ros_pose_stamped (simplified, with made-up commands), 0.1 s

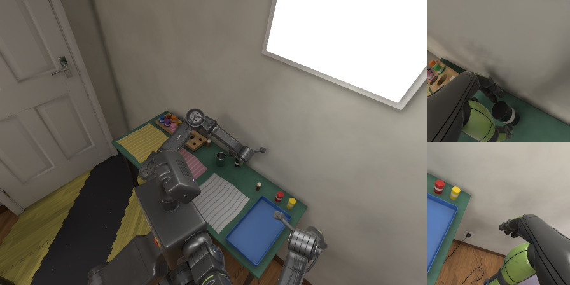R 339 -372 254, 0 0 -100, 100 0 0, 96, tips 15 -12 123, 21 106 124, 4 106 125, -13 107 122, -28 104 102. L 517 167 54, 10 3 -99, -32 -95 -6, 47, tips 15 -16 125, 24 -78 126, 6 -77 126, -9 -40 66, -21 -39 59. Base. Camera -120 -431 1076, 42 55 -72, 83 -56 5
right_pose: {position: {x: 0.3387, y: -0.3721, z: 0.2541}, orientation: {x: -0.707, y: -0.707, z: 0.000, w: 0.001}}
right_gripper: {position: 0.0960}
right_thumb: {thumb_x: 0.0149, thumb_y: -0.0120, thumb_z: 0.1231}
right_index: {index_x: 0.0211, index_y: 0.1056, index_z: 0.1242}
right_middle: {middle_x: 0.0039, middle_y: 0.1063, middle_z: 0.1253}
right_ring: {ring_x: -0.0126, ring_y: 0.1067, ring_z: 0.1216}
right_little: {little_x: -0.0282, little_y: 0.1043, little_z: 0.1022}
left_pose: {position: {x: 0.5169, y: 0.1667, z: 0.0543}, orientation: {x: -0.985, y: 0.162, z: -0.047, w: 0.023}}
left_gripper: {position: 0.0471}
left_thumb: {thumb_x: 0.0149, thumb_y: -0.0157, thumb_z: 0.1248}
left_index: {index_x: 0.0243, index_y: -0.0781, index_z: 0.1256}
left_middle: {middle_x: 0.0063, middle_y: -0.0774, middle_z: 0.1258}
left_ring: {ring_x: -0.0095, ring_y: -0.0404, ring_z: 0.0655}
left_little: {little_x: -0.0213, little_y: -0.0392, little_z: 0.0592}
base: {forward: 0.0000, left: 0.0000, turn_left: 0.000}

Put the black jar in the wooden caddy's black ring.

right_pose: {position: {x: 0.3387, y: -0.3719, z: 0.2542}, orientation: {x: -0.707, y: -0.707, z: 0.000, w: 0.001}}
left_pose: {position: {x: 0.5166, y: 0.1669, z: 0.0509}, orientation: {x: -0.985, y: 0.162, z: -0.047, w: 0.023}}
left_gripper: {position: 0.0469}
left_thumb: {thumb_x: 0.0149, thumb_y: -0.0153, thumb_z: 0.1248}
left_middle: {middle_x: 0.0063, middle_y: -0.0779, middle_z: 0.1258}
left_ring: {ring_x: -0.0095, ring_y: -0.0406, ring_z: 0.0655}
left_little: {little_x: -0.0212, little_y: -0.0392, little_z: 0.0593}
base: {forward: 0.0000, left: -0.0003, turn_left: 0.000}
